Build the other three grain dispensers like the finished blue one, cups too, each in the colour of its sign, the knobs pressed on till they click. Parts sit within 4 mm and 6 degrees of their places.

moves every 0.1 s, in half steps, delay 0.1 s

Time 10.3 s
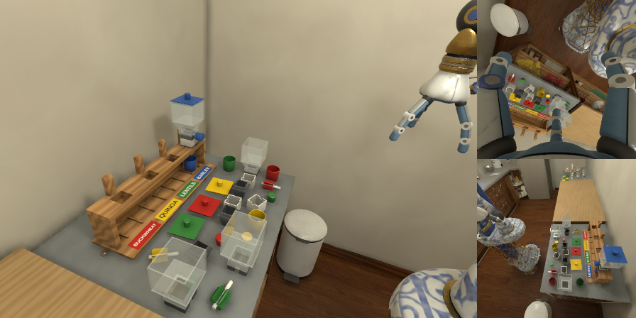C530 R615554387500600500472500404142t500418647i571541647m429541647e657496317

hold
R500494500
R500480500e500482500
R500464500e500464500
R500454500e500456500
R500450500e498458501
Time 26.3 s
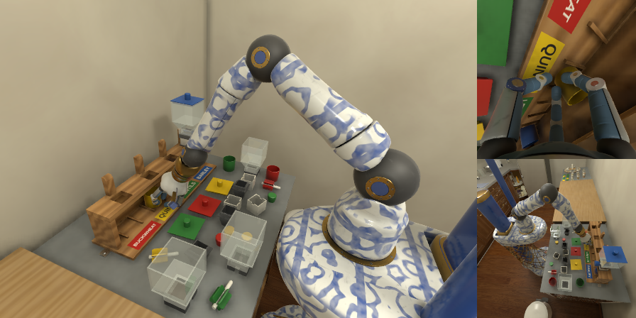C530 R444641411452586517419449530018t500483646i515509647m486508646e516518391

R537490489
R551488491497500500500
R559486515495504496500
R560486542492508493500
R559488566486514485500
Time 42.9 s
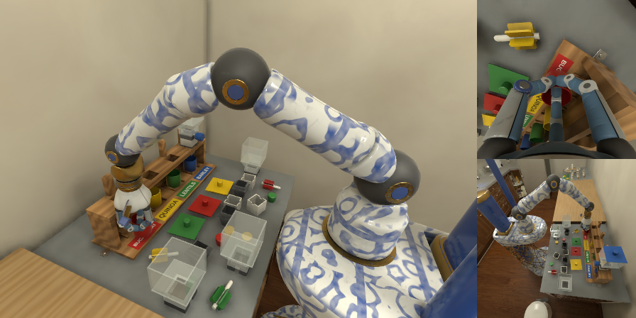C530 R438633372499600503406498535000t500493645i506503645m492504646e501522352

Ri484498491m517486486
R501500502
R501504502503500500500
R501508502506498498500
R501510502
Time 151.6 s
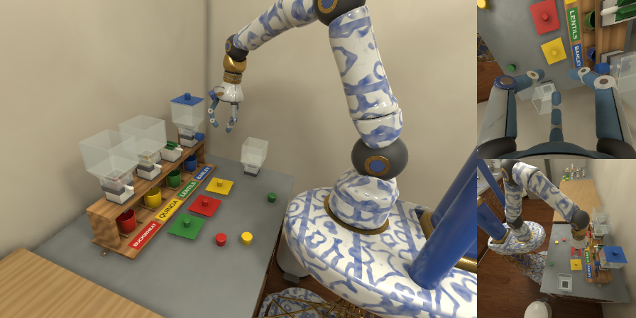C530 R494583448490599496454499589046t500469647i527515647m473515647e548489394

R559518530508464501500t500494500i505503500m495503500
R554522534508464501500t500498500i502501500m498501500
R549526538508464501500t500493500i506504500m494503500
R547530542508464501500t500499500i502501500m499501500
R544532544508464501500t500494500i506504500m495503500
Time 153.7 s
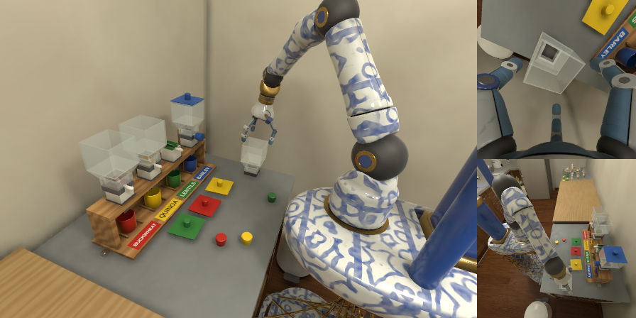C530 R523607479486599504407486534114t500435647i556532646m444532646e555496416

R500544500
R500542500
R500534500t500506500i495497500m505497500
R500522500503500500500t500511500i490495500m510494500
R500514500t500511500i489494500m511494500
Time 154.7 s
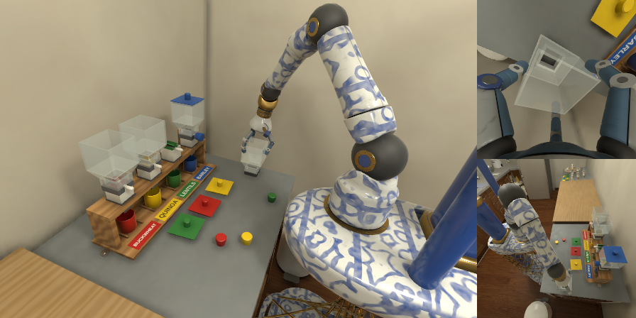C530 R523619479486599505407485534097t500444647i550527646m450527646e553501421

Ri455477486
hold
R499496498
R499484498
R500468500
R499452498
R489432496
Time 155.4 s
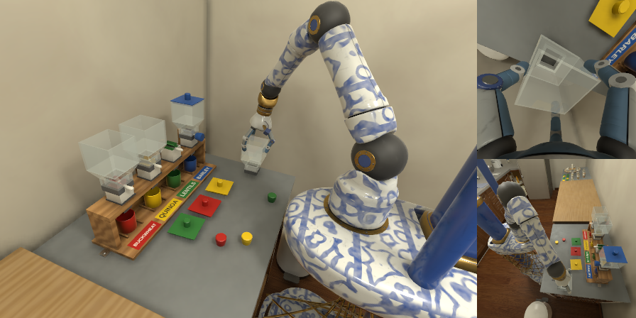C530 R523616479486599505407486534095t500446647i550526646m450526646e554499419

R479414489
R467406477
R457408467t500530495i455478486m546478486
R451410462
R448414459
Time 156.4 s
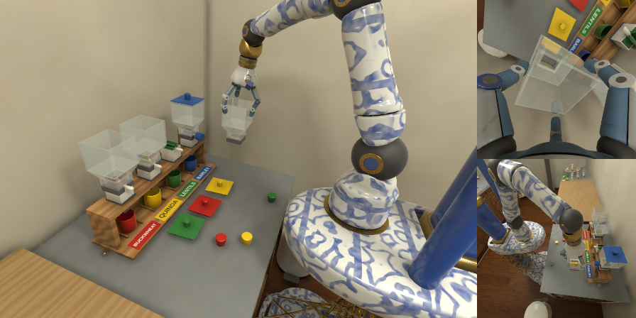C530 R500570462487599505407486534095t500446647i550527646m451526646e557486396

R430430455
R426434456i454478486m546479486
R420438458
R413448463
R409458467
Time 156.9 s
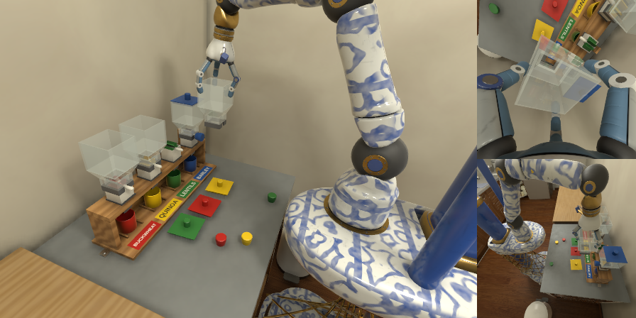C530 R480551450487599505407486534095t500446647i550527646m451526646e550488394

R402474472
R397498478
R403526486
R418556498
R438574502
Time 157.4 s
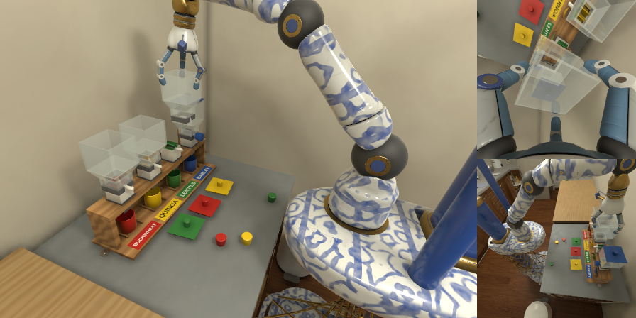C530 R453547443487599505407487534095t500446647i550527646m451526646e530503399

R462578504
R482566503i454479486m547480486
R494544502
R498524501
hold
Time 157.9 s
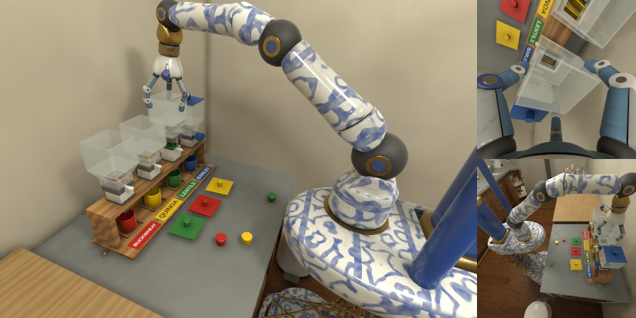C530 R444566443487599505407486534095t500446647i550527646m451527646e523511401

hold
hold
hold
R500500500
R500504503
R500508503
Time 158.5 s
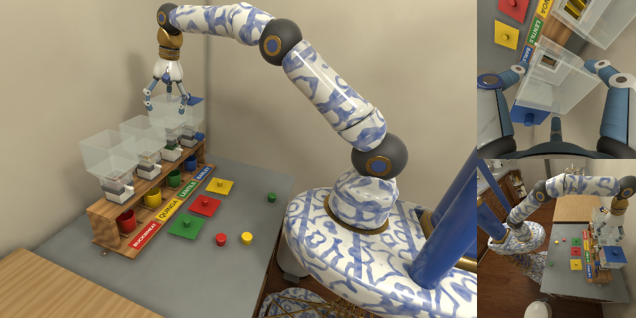C530 R444567444486599505407486534095t500446647i550527646m451527646e523511401

R501510502
R501510502
R500508500
R500510500t500529495i453480486
R502510499
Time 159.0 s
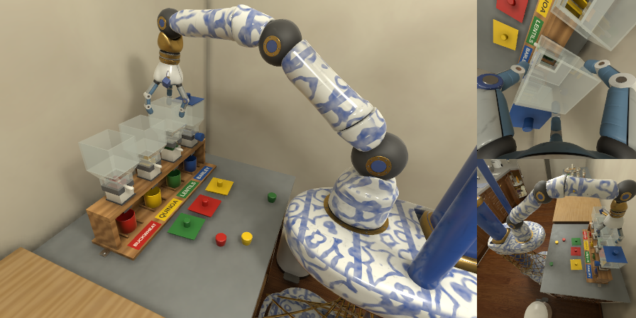C530 R443570444486599505407486534095t500446647i550527646m451527646e523511401

R502508499
R500508500
R500510500
R500510500
R500508500
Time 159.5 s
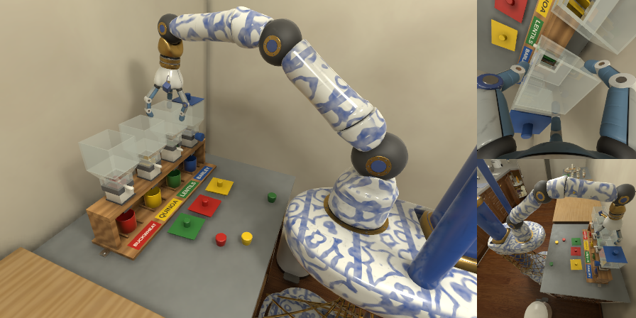C530 R443574444486599505407486534095t500446647i550527646m451527646e523511401

R502508499
R502510499
R500508500
R500506500t500528495m548480485
R501504502
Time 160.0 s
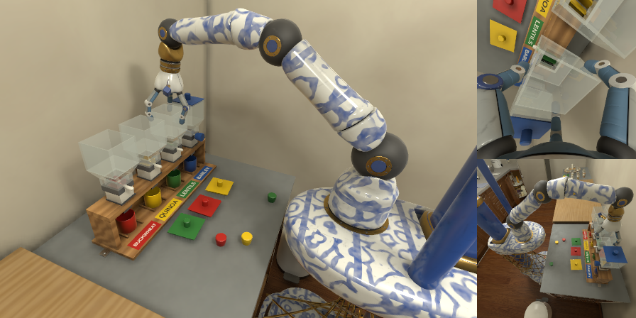C530 R443576444486599505407486534095t500446647i550527646m451527646e523511401

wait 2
R500500500t500524497i459480490m541480490
Rt500510500i482492499m518492499
Rt500499500i500500501m500500501
Rt500499500i501501500m499501500
R500500500t500499500i501501500m499501500
R500498500t500498500i501501500m499501500
R500488500t500495500i503502500m497502500
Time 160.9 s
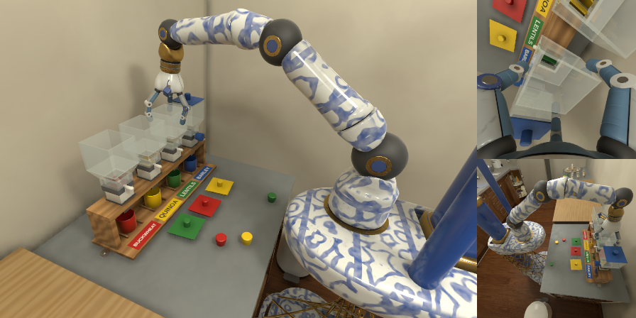C530 R444576444486599505407486534101t500444647i553529647m448528647e523511401

R502476499t500493500i504504500m495504500
R504458499i503503500m497503500
R509446498t500505500i497499500m503499500
R526448498t500512500i491495500m510495500
R549456498t500513500i490494500m510495500
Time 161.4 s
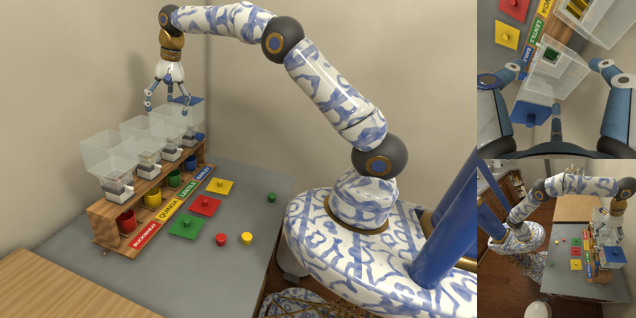C530 R445567444486599505407485534106t500441647i554531647m446530647e524510400

R575476495t500507500i490494500m510495500e558432470
R594500493500502500500i489494500m510494500
R594528491498510501500t500502500i489494500m510494500
R585552492497518500500t500504500i489494500m510494500
R571574493494524499500t500509500i489494500m511494500
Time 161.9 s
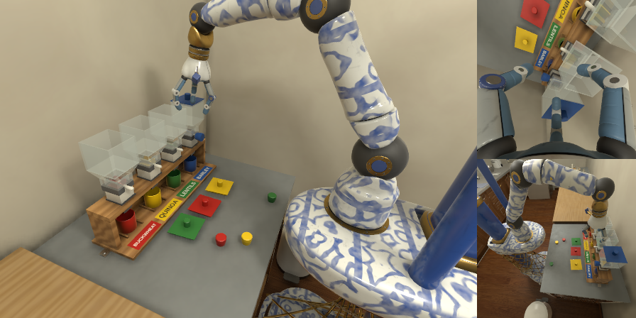C530 R467567442485599505409484539074t500452647i538521647m462522647e541492393

R558586496494528502500t500512500i489494500m511494500
R548592501494532502500t500512500i489494500m511494500
R540598502494532502500t500513500i495497500m505497500
R532600506494530502500t500511500i495497500m505497500
R526600508494532502500t500508497i489494496m511494496
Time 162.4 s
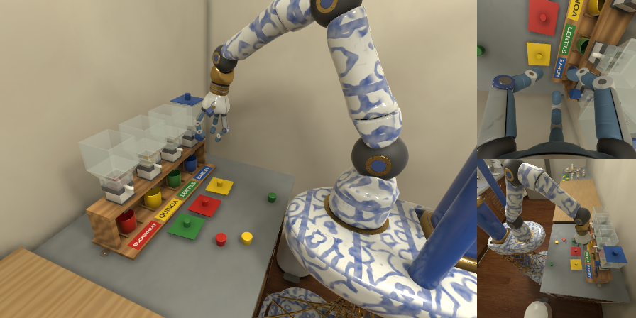C530 R481592442484599504424485563042t500470647i524514647m476514647e545489392

R525602509495532504500t500502500i498499500m502499500
R521602511495530504500t500501500
R520598513495528504500
R518596514497524502500
R517586515498514501500
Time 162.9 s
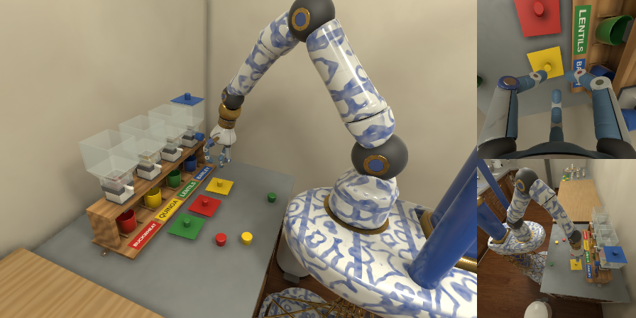C530 R487620445483598504446487583034t500475646i521512647m479512647e537497401

R513570513498506501500
R509550508
R505530504
R501514502
hold
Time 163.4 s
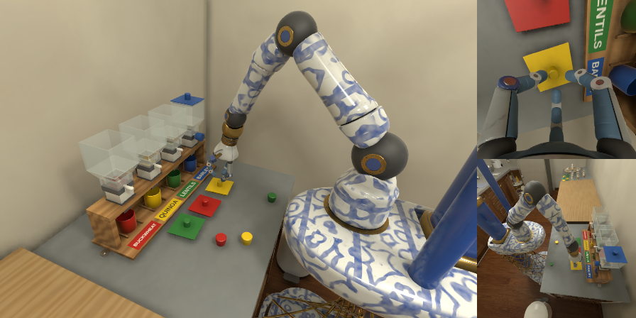C530 R490635447483598504450488586034t500475646i521512647m478513647e533506410

hold
hold
hold
R502508499
R502520499
R502530499
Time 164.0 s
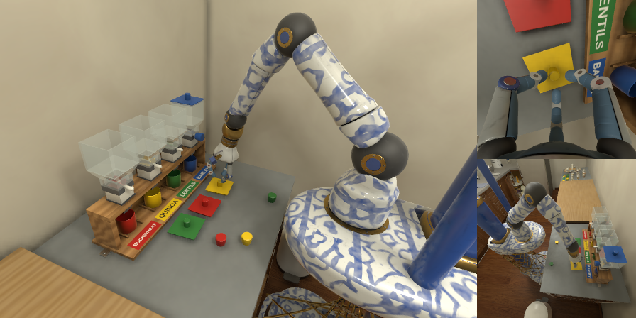C530 R490637447482598504450488586034t500475646i521512647m478513647e532507411

R500534500502500499500t500502500i497499500m503498500
R500526500t500508500i493496500m508496500
R500516500t500505500i497498499m503498499
R500506500t500508497i489493495m511493495
Rt500501500i498499500m502499500
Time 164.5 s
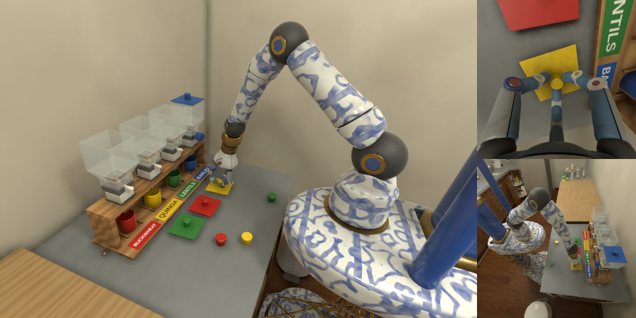C530 R490644447483598505450488586023t500481646i517510646m483510646e530512414

Ri501501501m499500501
Rt500511495i486493492m514493492
Rt500523487i473484480m527484480
Rt500528482i467481472m533481472
R500490500
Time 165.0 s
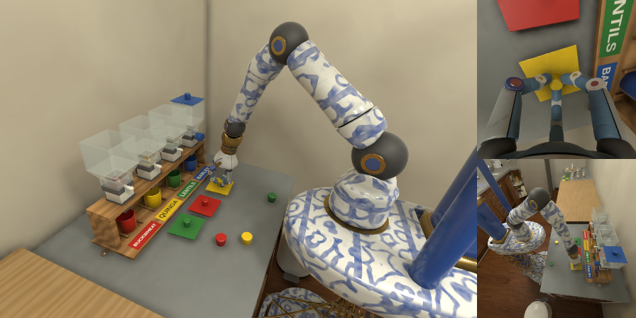C530 R490644447483598505450487586016t500484645i513508644m487508645e530512414

R500478500i469481474
R500460497
R501442494
R500424487
R497408480500502500500
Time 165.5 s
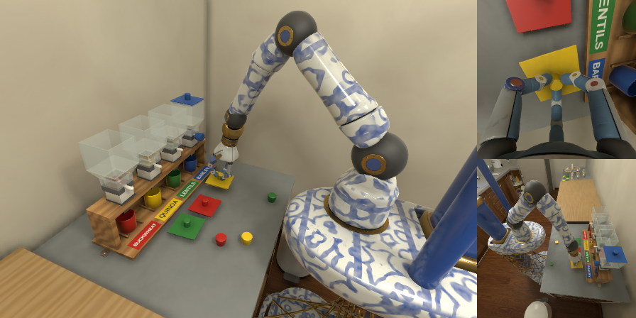C530 R490633446483598505450487586015t500484645i513508644m487508645e533506409

R494400472499504498500
R492400466499504498500
R488402461498504497500
R484404459498506497500
R478406459499506496500
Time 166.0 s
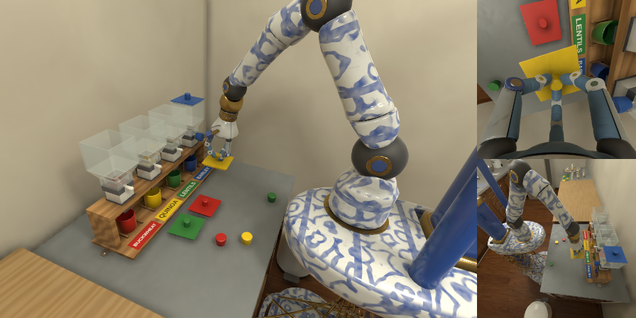C530 R488606437484599504453488587015t500484645i513508644m487508645e541492393

R474408457499506496500
R467410454499506498500
R462412454499506498500
R456416456
R447420458499504498500
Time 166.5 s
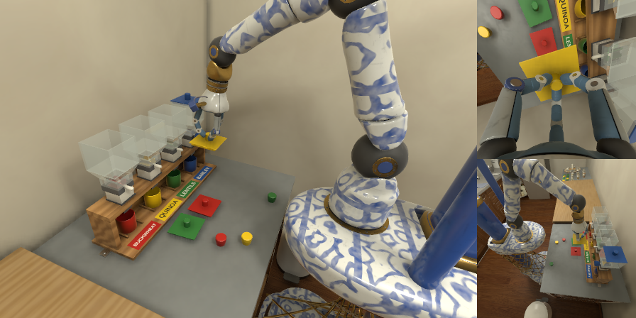C530 R479581425486599505457490590015t500484645i513508644m487508645e549485381

R438426459
R431432463
R422442467
R412454472
R403472482
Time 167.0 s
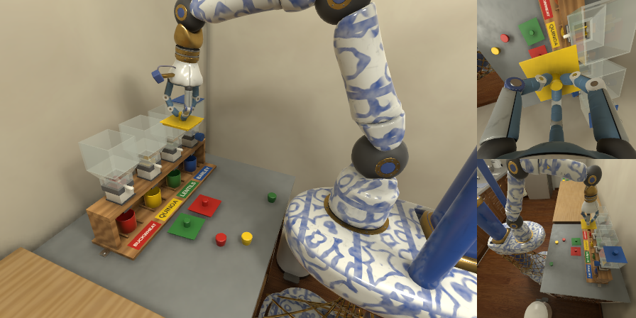C530 R460562414487599504459491591015t500484645i513508644m487508645e543488378

R399486490
R407502501
R425514507
R449516509
R469512509
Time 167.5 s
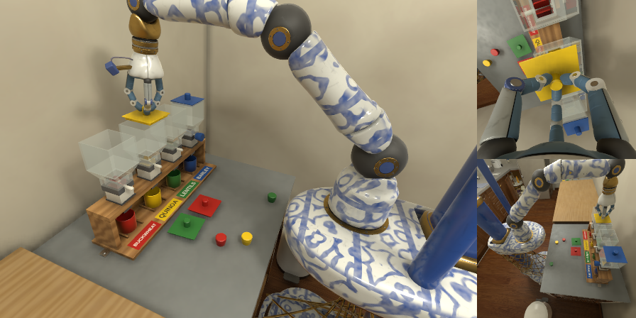C530 R436560413488599504459491591015t500484645i513508644m487508645e522505383

R486506505
hold
R500500500t500526484m531480473
hold
hold
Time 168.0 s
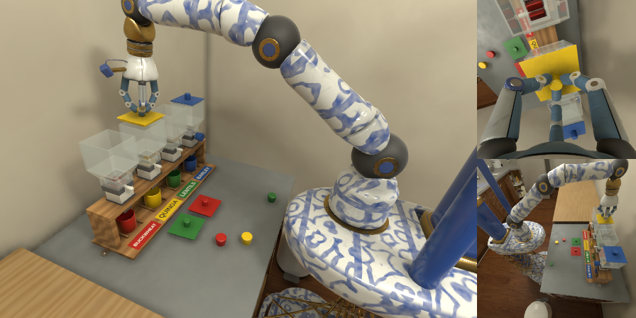C530 R434562414487599504459491591015t500484645i513508644m487508645e518510385

R498504501500502497500
R498508501504502495500
R498512501
R500510500
R500510500
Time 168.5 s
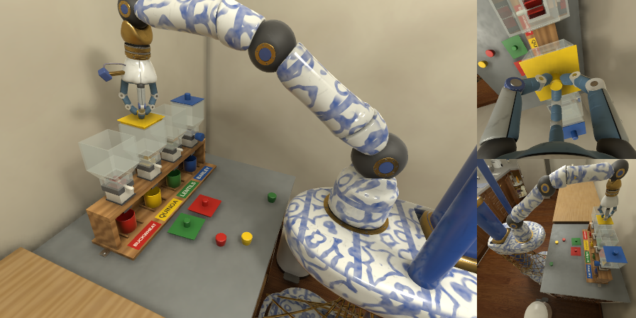C530 R433564414489599506459490591015t500484645i513508644m486508645e517512384

R500510500
R500510500
R502510499
hold
R500500500
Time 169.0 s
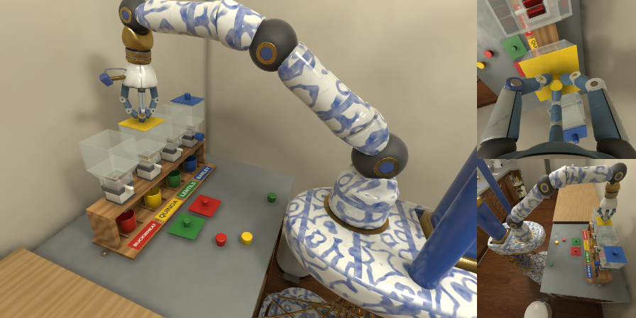C530 R433566414489599506459490591015t500484645i513508644m486508645e517511384

Ri470481475
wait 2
R500500500
hold
Rt500522487i474483480m528483478
Rt500510495i488492493m513492492
R500498500t500499500i500500501m500500501
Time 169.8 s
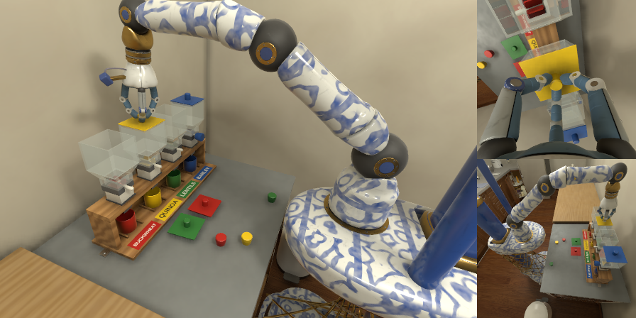C530 R433566414489599506459490591015t500484645i513508644m486508645e517511384

Rt500499500i501501500m499500500
Rt500499500m499501500
Rt500499499i501501499m499501499
R500498500t500498499i502501499m498501499
R500490500
R503478500t500499500i502501500m498501500
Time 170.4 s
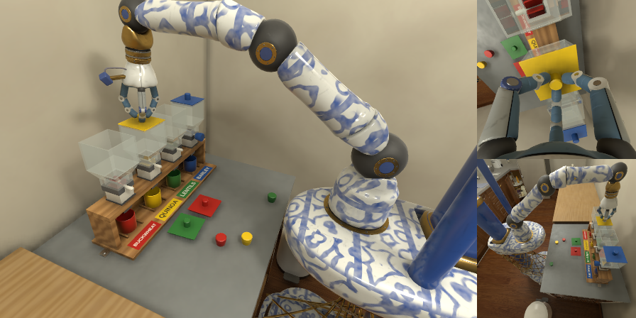C530 R433565414489599506459490591023t500480644i516510644m483510645e517511384

R510466497t500498501i503502501m497502501
R518458494t500497502i503502502
R527470486i503502502m497502502
R537492482t500498501m498501501
R542502483i502501501
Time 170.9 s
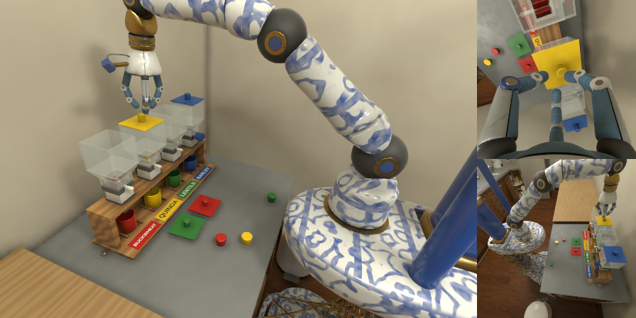C530 R438558412489599506459490591030t500477646i520512646m480512646e520507383

R545506480
R555526473i501500500
R566550461
R565570460
R553586464
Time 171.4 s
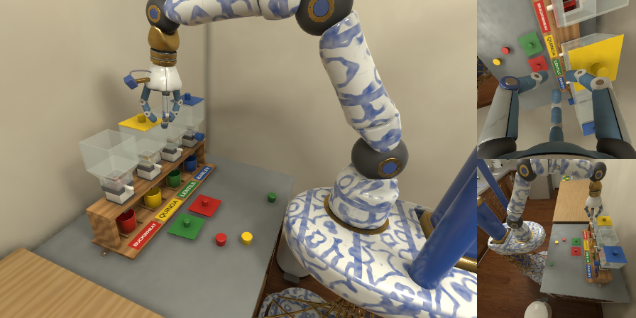C530 R453566404489599506459490591032t500476646i521512647m479512646e535492375

R540596469
R532600473
R524602476500498500500
R521604478498494501500
R519606483498492504500
